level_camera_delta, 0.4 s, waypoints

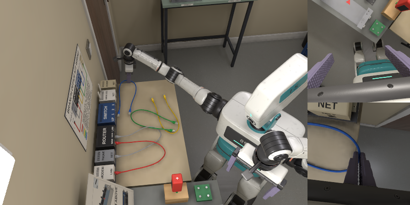R -213 1162 1084, -13 99 -2, -8 1 100, 4. L 287 816 282, 0 100 0, -73 0 69, 128. Base. Camera 2075, -3 79 61, 100 4 0

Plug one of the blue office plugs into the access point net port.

R498506511502500500496 L499500500500500500500 B500500500
